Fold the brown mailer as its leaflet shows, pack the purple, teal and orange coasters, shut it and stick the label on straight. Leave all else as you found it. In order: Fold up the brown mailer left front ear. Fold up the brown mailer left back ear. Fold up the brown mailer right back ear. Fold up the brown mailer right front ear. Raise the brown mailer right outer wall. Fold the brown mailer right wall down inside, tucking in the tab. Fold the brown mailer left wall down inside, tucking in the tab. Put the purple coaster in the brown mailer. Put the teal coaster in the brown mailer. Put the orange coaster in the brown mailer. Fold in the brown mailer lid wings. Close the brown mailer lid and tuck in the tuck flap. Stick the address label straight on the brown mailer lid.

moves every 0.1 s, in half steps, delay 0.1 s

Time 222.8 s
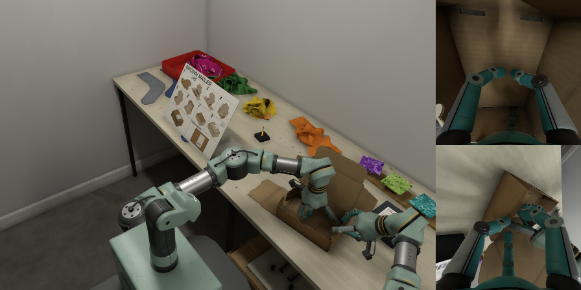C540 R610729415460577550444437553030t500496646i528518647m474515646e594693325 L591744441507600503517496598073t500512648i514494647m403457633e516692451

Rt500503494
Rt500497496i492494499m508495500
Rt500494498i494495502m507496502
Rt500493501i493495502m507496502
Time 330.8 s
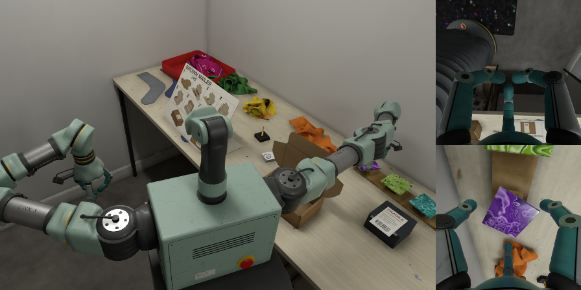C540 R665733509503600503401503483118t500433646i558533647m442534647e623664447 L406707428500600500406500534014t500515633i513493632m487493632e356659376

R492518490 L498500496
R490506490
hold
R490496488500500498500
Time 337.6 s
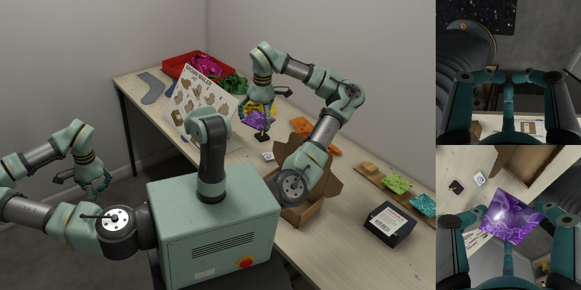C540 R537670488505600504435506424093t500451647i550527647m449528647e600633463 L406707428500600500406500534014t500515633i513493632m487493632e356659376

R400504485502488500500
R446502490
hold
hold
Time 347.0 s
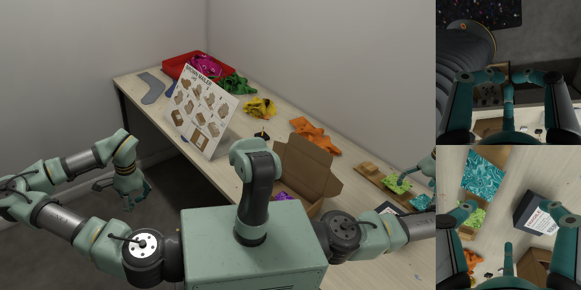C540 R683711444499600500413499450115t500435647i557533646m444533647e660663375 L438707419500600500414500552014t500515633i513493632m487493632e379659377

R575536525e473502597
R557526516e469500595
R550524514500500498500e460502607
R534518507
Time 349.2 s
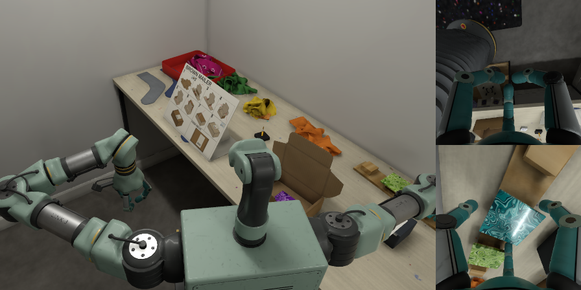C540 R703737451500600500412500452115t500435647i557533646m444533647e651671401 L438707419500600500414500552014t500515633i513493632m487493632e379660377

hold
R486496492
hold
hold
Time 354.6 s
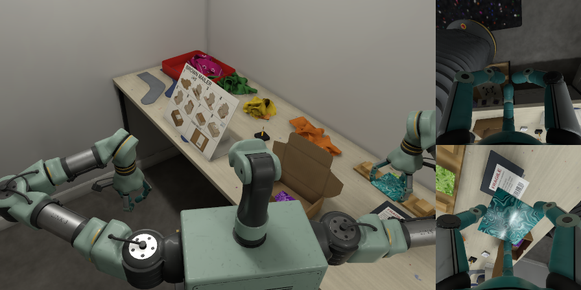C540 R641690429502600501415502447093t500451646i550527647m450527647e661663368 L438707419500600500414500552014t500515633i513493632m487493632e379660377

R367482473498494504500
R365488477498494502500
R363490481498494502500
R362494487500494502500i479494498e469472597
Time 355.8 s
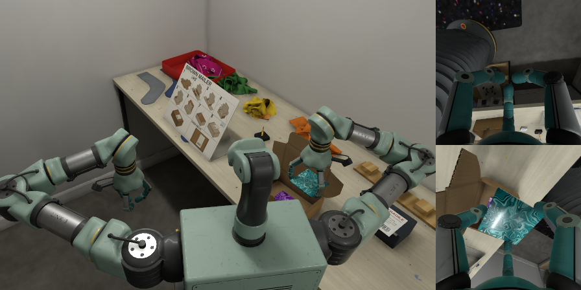C540 R578696438504600502422504437093t500451647i550528647m450528647e641656415 L438707419500600500414500552014t500515633i513493632m487493632e379659377

R431574580504492496500
R458594567504494496500
R484608549504496498500
R501584528504498498500
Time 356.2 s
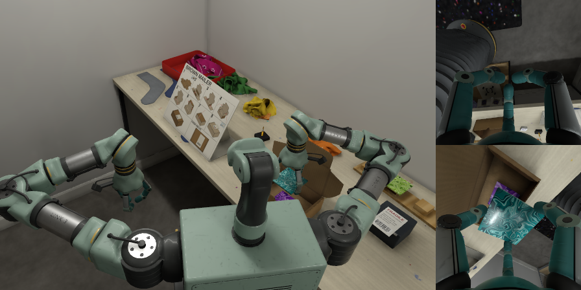C540 R567710452506600505425508434093t500451647i550528647m450528647e629662428 L437707419500600500414500552014t500515633i513493632m487493632e379659377

R504546510
hold
hold
hold
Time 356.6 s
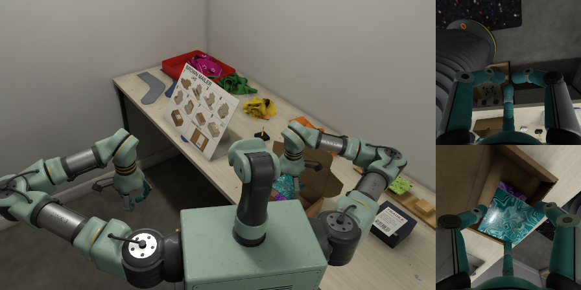C540 R568718454507600506425509434093t500451647i550528647m450528647e629668428 L438707419500600500415500552014t500515633i513493632m487493632e379659377

Rm522495498
hold
R500498498m521495499
R500500498
Ri479494499
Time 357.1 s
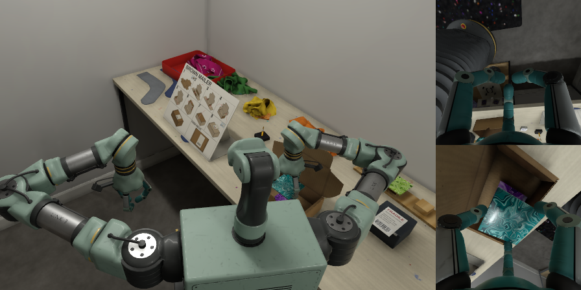C540 R568718454507600506425509434093t500451647i550528647m450528647e629668428 L438707419500600500414500552014t500515633i513493632m487493632e379659377

Rt500506499
Rm522494498
Ri478494498
hold
R502512500m521494499
R508544504i479495499
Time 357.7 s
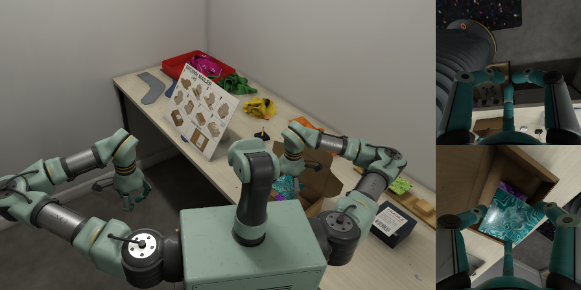C540 R568719455507600506425509434093t500451647i550528647m450528647e629668427 L438707419500600500414500552014t500515633i513493632m487493632e379659377

R512574508
R510586508498500502500
R506578504i478494498
R502566502498498504500
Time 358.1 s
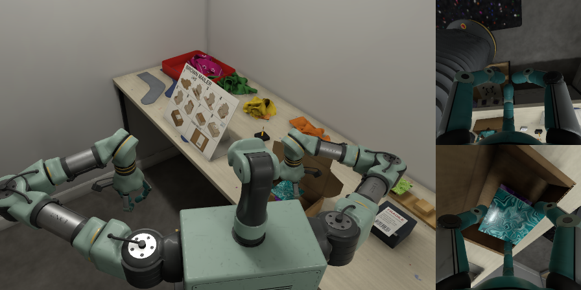C540 R570729456506600505425508434093t500452646i550528647m450529647e631674426 L438707419500600500414500552014t500515633i513493632m487493632e379659377

R502554500498500504500
R500544500498500506500t500505500
R500532500498500504500
hold
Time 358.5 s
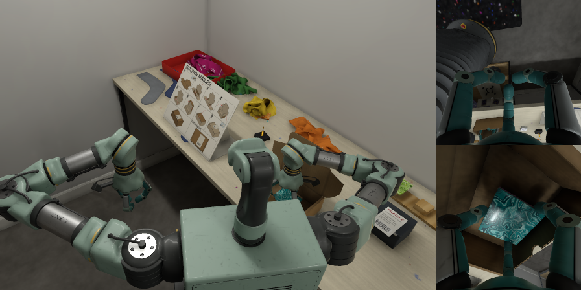C540 R571740457504600504425505434093t500452647i550528647m450529647e631680424 L438707419500600500414500552014t500515633i513493632m487493632e379659377

Ri479494498
R498498496
hold
hold
Rt500488499i507504499m493504499
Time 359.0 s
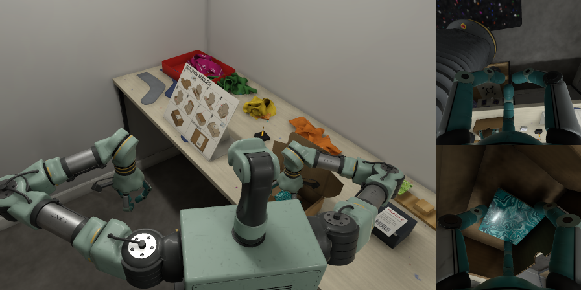C540 R571742457503600503426504433093t500451647i550528647m450528647e632682423 L438707419500600500414500552014t500515633i513493632m487493632e379659377

Ri509505499m491505499
Rt500488499
Rt500495500i506504499m493504499
Rt500500501i503502500m497502500
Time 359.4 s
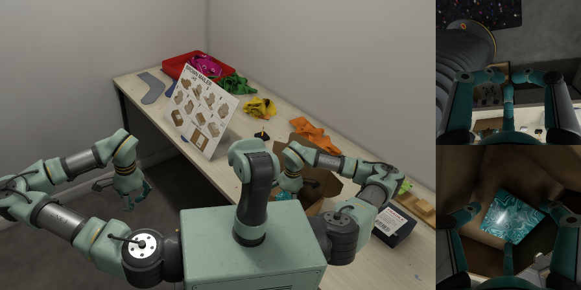C540 R571742457503600503426504433113t500440646i558533646m442533646e632682423 L438707419500600500414500552014t500515633i513493632m487493632e379659377

Rt500503501i500501501m500501501
Rm501500501
Rt500502500
Rt500502499m501499500
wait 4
R492470494502502498500t500491501i498499500m502499500
R488440490504502494500
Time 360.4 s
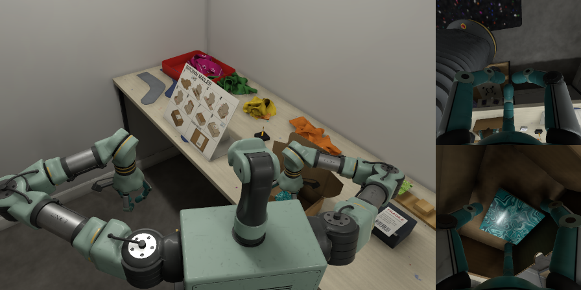C540 R571742457503600503426504433112t500443646i558534647m442533647e632682423 L438707419500600500414500552014t500515633i513493632m487493632e379659377

R484408487506502494500
R485398483504500494500
R483388473
R485382459498500500500
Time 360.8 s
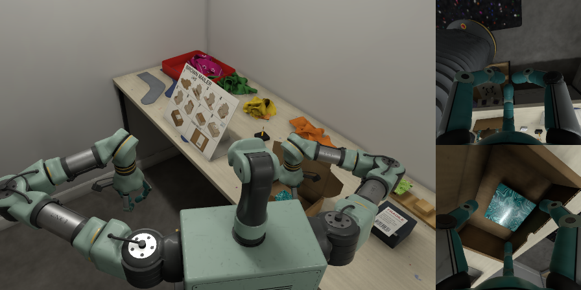C540 R570732456505600506425508434115t500435647i557533647m443533646e631675426 L438707419500600500414500552014t500515633i513493632m487493632e379659377

R498380448498502502500
R514386438496506504500
R536402427496510504500
R557418420496512504500
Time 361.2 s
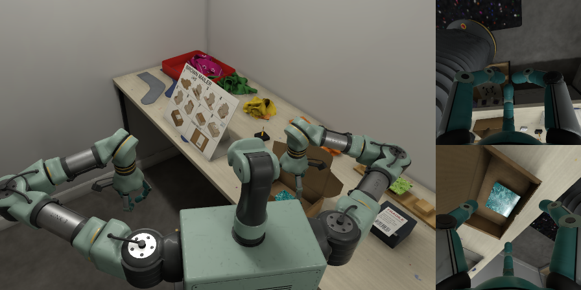C540 R568712449506600506425508435115t500435647i557533647m443532646e631664426 L437707419500600500414500552014t500515633i513493632m487493632e379659377

R571430416496514504500
R579434417496516506500
R585440419494518506500
R593446425496518504500
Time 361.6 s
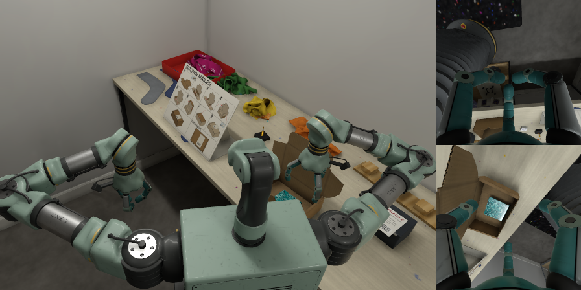C540 R580696434503600503419504441115t500435647i557533647m443532646e642658414 L438707419500600500415500552014t500515633i513493632m487493632e379659377

R604458439496520502500
R614470456498522502500
R621484474498524502500
R627492486498524500500
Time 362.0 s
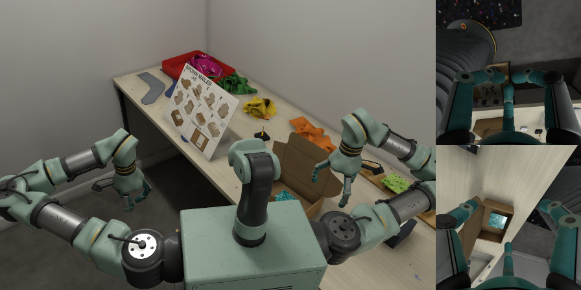C540 R596688424500600501413501450115t500435647i557533647m443532646e655657392 L438707419500600500414500552014t500515633i513493632m487493632e379659377

R628500494498524498500
R628502496500524498500
R628506494500524498500
R630510490500526498500e509504420 Le509500518
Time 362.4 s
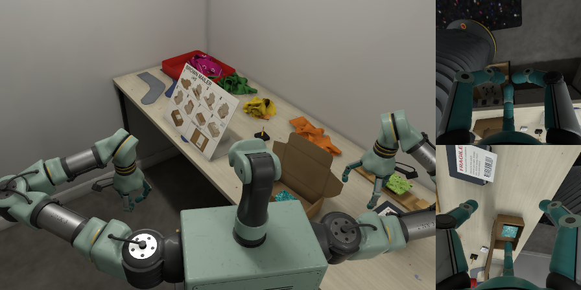C540 R618687421499600500407499463115t500435647i557533647m443532646e660662373 L438707419500600500415500552014t500515633i513493632m487493632e379659377

R631514484500528496500e505492420
R629518478500530496500e501480426
R625522472500532496500e498478432
R623526468500532498500e496474442
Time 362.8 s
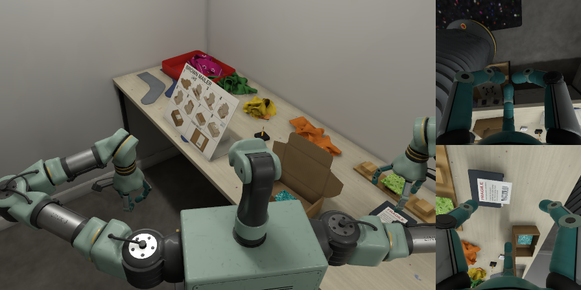C540 R644690419499600500402499481115t500435647i557533647m443532646e662661357 L438707419500600500414500552014t500515633i513493632m487493632e379660377

R623528466500532498500e494472450
R621530464500534498500e495484466
R621532464502534498500
R613528466502532498500
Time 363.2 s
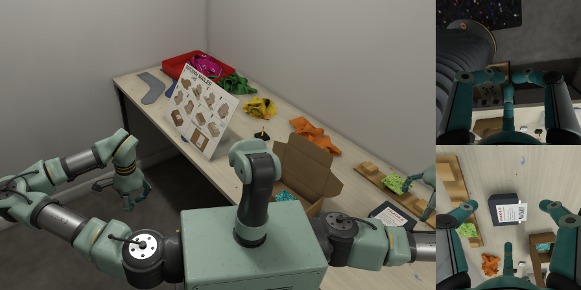C540 R666695414499600500400499500115t500435647i557533647m443532646e661657345 L438707419500600500414500552014t500515633i513493632m487493632e379660377

R579520477500522498500
R539508485500510498500
R506500496
hold
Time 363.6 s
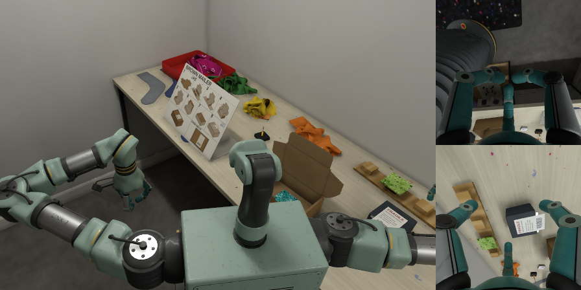C540 R682699409499600500401499516115t500435647i557533647m443532646e660657343 L438707419500600500415500552014t500515633i513493632m487493632e379660377

hold
hold
hold
Rt500520500i503502500m497502500
Rt500525501
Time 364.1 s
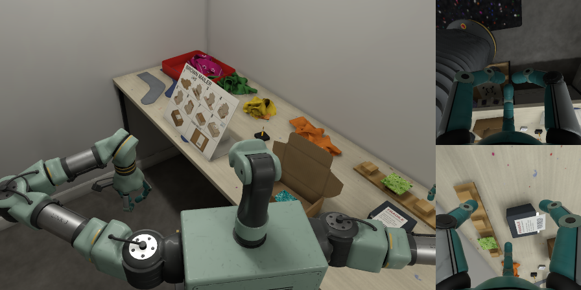C540 R682699410500600500401500515115t500435647i557533647m443532646e660657342 L438707419500600500414500552014t500515633i513493632m487493632e379660377

Rt500521502
Rt500528495
Rt500530489
Rt500529488
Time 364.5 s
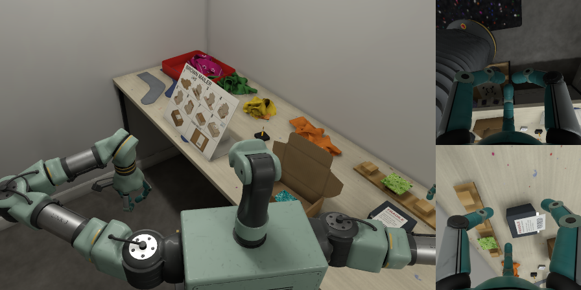C540 R682699410500600500401500515097t500468646i559535647m441534647e660657342 L438707419500600500415500552014t500515633i513493632m487493632e379660377

Rt500525485
Rt500520487
Rt500517489
Rt500514492
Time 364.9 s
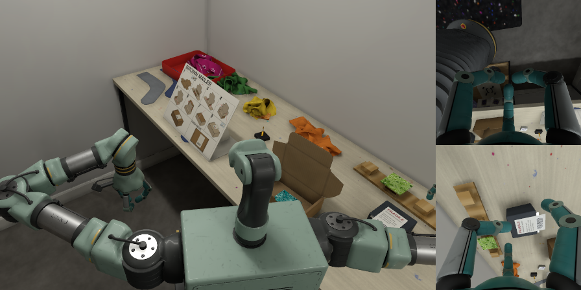C540 R682699410500600500401500515076t500500629i559535647m441534647e660657342 L438707419500600500414500552014t500515633i513493632m487493632e379660377

Rt500513493
Rt500512493
Rt500512491
Rt500512489
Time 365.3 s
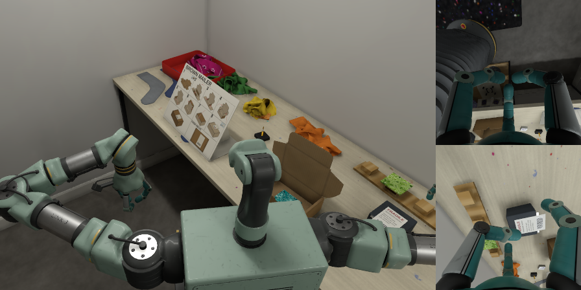C540 R682699410500600500401500515085t500515621i559535647m441534647e660657342 L438707419500600500414500552014t500515633i513493632m487493632e379660377

Rt500511488 B504502501
Rt500506488 B511506502
Rt500502493 B521511503
B529516504
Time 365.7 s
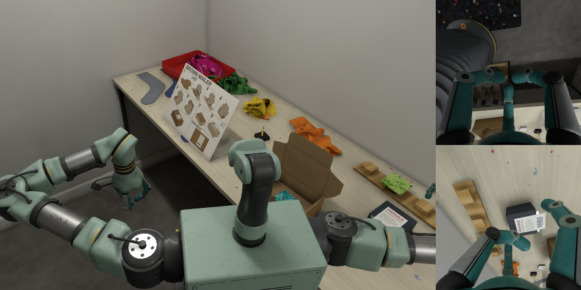C540 R681699412500600501401499515095t500528606i559535647m441534647e659657344 L436706420500600501414500552014t500515633i513493632m487493632e378660378

Rt500499497 B537520506
Rt500499497 B544524507
Rt500499496 B551527508
Rt500500496 B556530509
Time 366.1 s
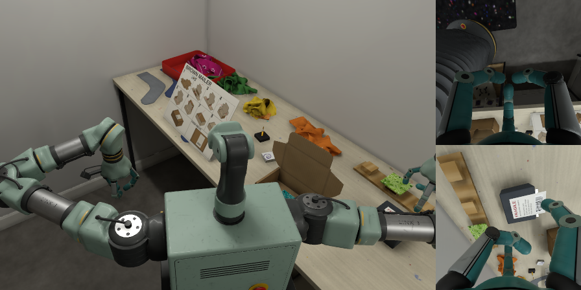C540 R668699429500600500401500513094t500527602i559535647m441534647e650657359 L424707433500600500413500550014t500515633i513493632m487493632e368660389

Rt500500498 B560532510
B563534510
B565535510
Rt500500501 B565535511
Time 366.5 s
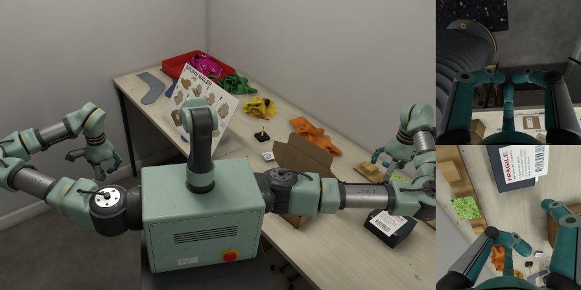C540 R650699455500600500401500511094t500527599i559535647m441534647e633657384 L405707453500600500412500548014t500515633i513493632m487493632e350660406

B564535511
Rt500501502 B562534510
Rt500500501 B560532509
Rt500500498 B555529509
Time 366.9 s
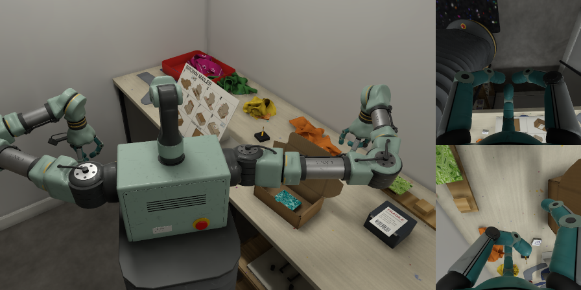C540 R629699482500600500400500508094t500528601i559535647m441534647e614657410 L384707472500600500411500545014t500515633i513493632m487493632e331660424

Rt500499497 B550527508
Rt500499497 B543523507
B537519506
B528515505
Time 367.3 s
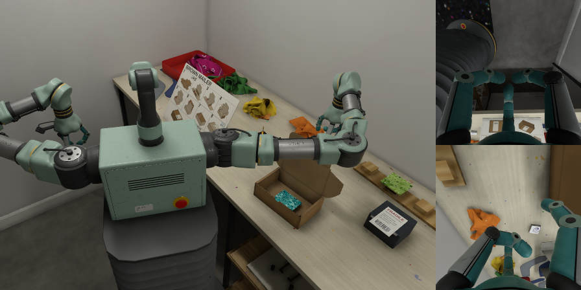C540 R614699500500600500400500506094t500527598i559535647m441534647e599657430 L370707486500600500410500544014t500515633i513493632m487493632e315660439

B520511503
Rt500500501 B511506502
B507502501
B510501502
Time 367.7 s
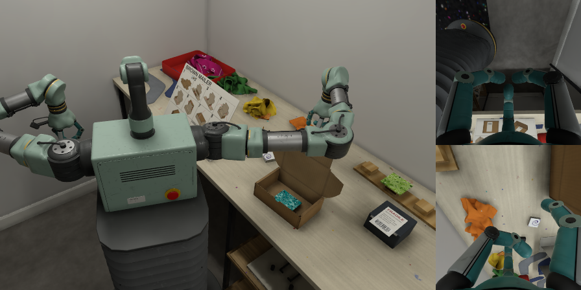C540 R606699509500600500400500505094t500527598i559535647m441534647e592657439 L362707492500600500409500543014t500515633i513493632m487493632e308660445

Rt500501501 B521501503
Rt500501502 B534502506
B545503508
B552504509
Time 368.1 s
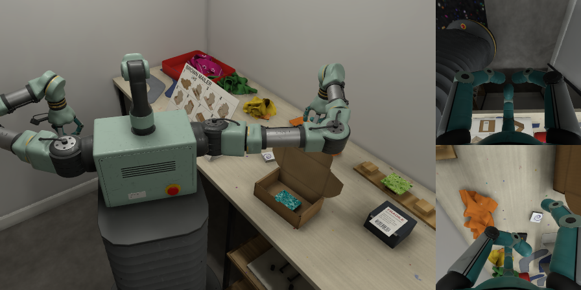C540 R603699519499600501400499504094t500528600i559535647m441534647e589657448 L359706500500600501409500542014t500515633i513493632m487493632e306660451

Rt500499498 B557504510
Rt500499497 B558505510
B557505510
B553504509
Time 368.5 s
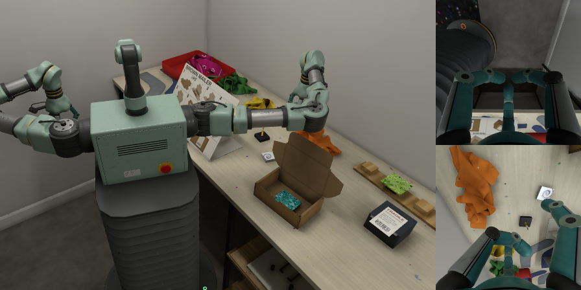C540 R592699546500600500400500501094t500527598i559535647m441534647e581657473 L349707519500600500408500539014t500515633i513493632m487493632e298660467

B547503509
B538503507
Rt500500501 B527502505
B515501502
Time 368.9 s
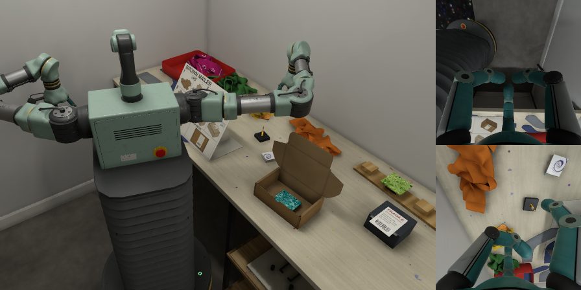C540 R584699564500600500400500499094t500527597i559535647m441534647e574657494 L342707533500600500407500537014t500515633i513493632m487493632e291660482

Rt500500501
Rt500501501
Rt500501502
Rt500501502
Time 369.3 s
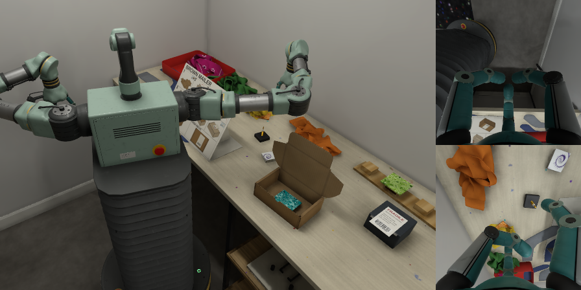C540 R583699567500600500400500498094t500527599i559535647m441534647e572657497 L341706535500600500407500537014t500515633i513493632m487493632e289660485

hold
Rt500499498
hold
hold
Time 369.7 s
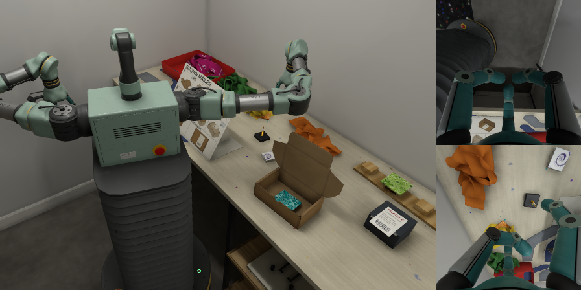C540 R582699568500600500400500498094t500528599i559535647m441534647e572657498 L340707536500600500407500537014t500515633i513493632m487493632e289660485

hold
hold
hold
R498502504500502502500
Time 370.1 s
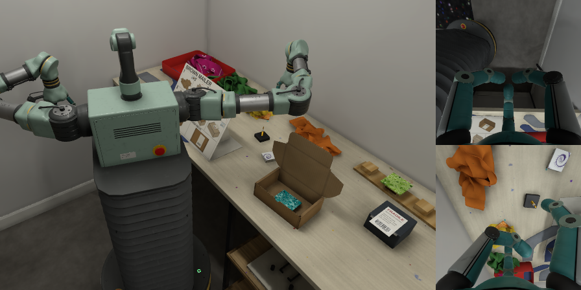C540 R583699568500600500400500498094t500527598i559535647m441534647e572657498 L340707535500600500407500537014t500515633i513493632m487493632e289660485

R499526532502510510500
R502552566503518520500t500500501
R505572592505526526500t500501501
R505578600505528528500t500501502 L500500498
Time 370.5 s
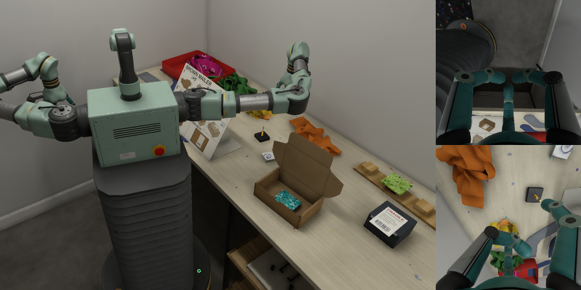C540 R583705575492600501400492505094t500527598i559535647m441534647e572659503 L340707535500600500407500537014t500515633i513493632m487493632e289660485

R505578600505530528500t500501502
R503576596505528528500
R499578590505526526500t500499498
R493580580505522522500t500499497
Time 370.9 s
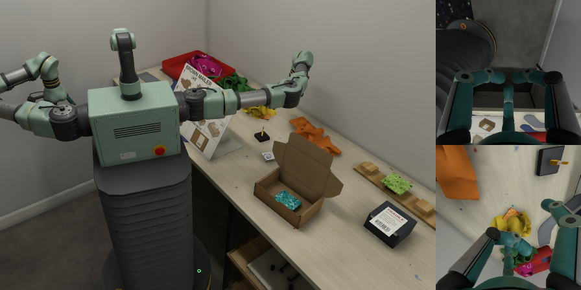C540 R583719593475597506406474522094t500528601i559535647m441534647e570664520 L340707535500600500407500537014t500515633i513493632m487493632e289660485

R484580561504514514500
R479578543504508506500
R473574527502504502500
R473568519
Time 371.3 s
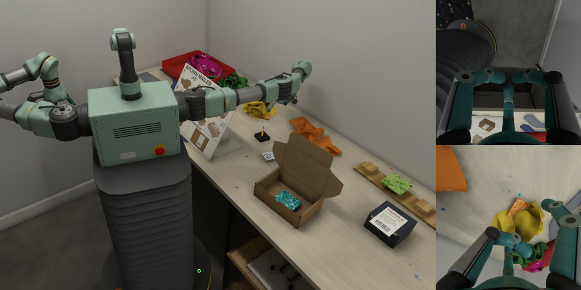C540 R581733605467594510411466529094t500527597i559535647m441534647e565667536 L340707536500600500407500537014t500515633i513493632m487493632e289660485

R480544511t500500501
hold
R494502496
Rt500500501
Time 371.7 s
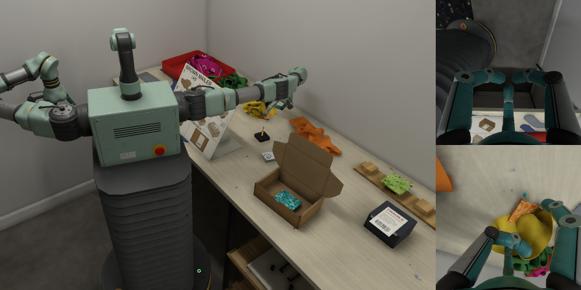C540 R579741608467594510411466529094t500527598i559535647m441534647e562669540 L340707536500600500407500537014t500515633i513493632m487493632e289660485

Rt500501502
R496500494
R496514496500498500500
R496532498500496500500t500499498
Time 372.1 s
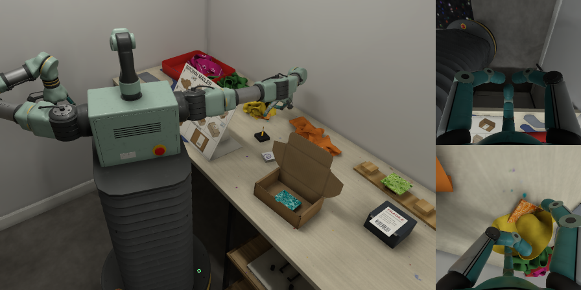C540 R579741608467594510411466529094t500528600i559535647m441534647e562669540 L340707535500600500407500537014t500515633i513493632m487493632e289660485

R494538498t500499497
R494532496
R492516494
hold
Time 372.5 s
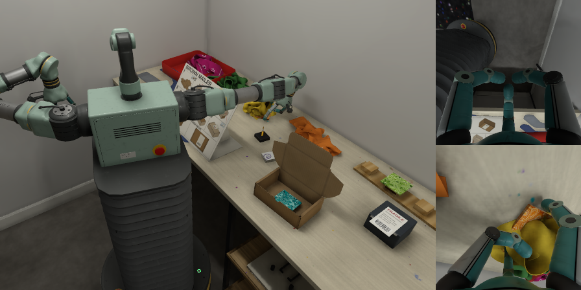C540 R579748608467594510410465528094t500527597i559535647m441534647e560672544 L340707536500600500407500537014t500515633i513493632m487493632e289660485

R492498492
Rt500500501
hold
Rt500500501i492495500m509495500
Rt500500501i486492501m514492501
